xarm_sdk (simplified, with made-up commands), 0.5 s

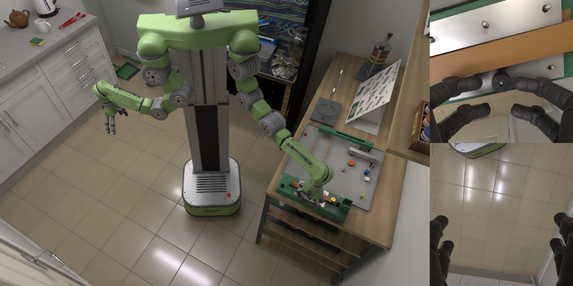R 22 -514 143, 0 0 -100, 95 -31 0, 126, tips 18 -74 147, 18 74 147, -18 74 147, -18 -74 147. L 508 499 59, 0 0 -100, 73 69 0, 33, tips 18 21 130, 18 -29 130, -18 -20 130, -18 20 130. Base. Camera 1136 77 1341, -62 -2 -79, 2 100 -4
right.set_servo_cartesian([21.9, -513.9, 143.1, 179.9, -0.1, 72.1])
right.set_gripper_position(850)
right.move_thumb(18.4, -73.9, 146.7)
right.move_index(18.4, 73.7, 146.7)
right.move_middle(-18.4, 73.7, 146.7)
right.move_ring(-18.4, -73.7, 146.7)
left.set_servo_cartesian([508.5, 498.5, 59.1, -179.9, 0.3, 133.3])
left.set_gripper_position(225)
left.move_thumb(18.4, 20.8, 130.5)
left.move_index(18.4, -28.6, 129.9)
left.move_middle(-18.4, -20.1, 130.5)
left.move_ring(-18.4, 19.8, 130.1)
base.move(0.0, 0.0, 0.0)

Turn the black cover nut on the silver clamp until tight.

right.set_servo_cartesian([21.8, -513.6, 143.3, 179.9, -0.1, 72.1])
right.move_ring(-18.4, -73.6, 146.7)
left.set_servo_cartesian([511.9, 504.5, 58.0, -180.2, 0.1, 155.4])
left.set_gripper_position(205)
left.move_thumb(18.4, 21.1, 130.7)
left.move_index(18.4, -25.3, 131.1)
left.move_middle(-18.4, -20.3, 130.4)
left.move_ring(-18.4, 20.3, 130.0)
base.move(0.1, -0.1, 0.0)
